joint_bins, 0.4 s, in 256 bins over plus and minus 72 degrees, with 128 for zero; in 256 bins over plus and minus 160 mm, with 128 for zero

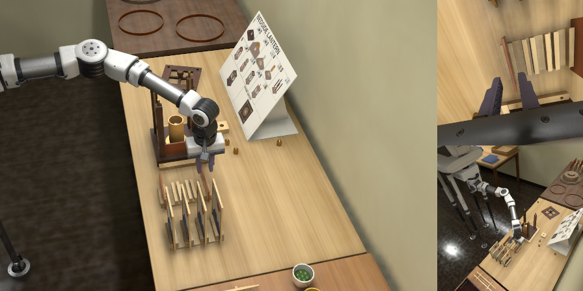R joints -12 91 106 56 79 77 -133, 881 -177 103, 0 -1 -100, -100 1 0, 26. Torso joints 661. Base. Camera 638 -1245 1275, 18 69 -70, 97 -24 2

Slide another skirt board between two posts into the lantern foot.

130 122 131 126 131 122 127 60 128 128 128 128
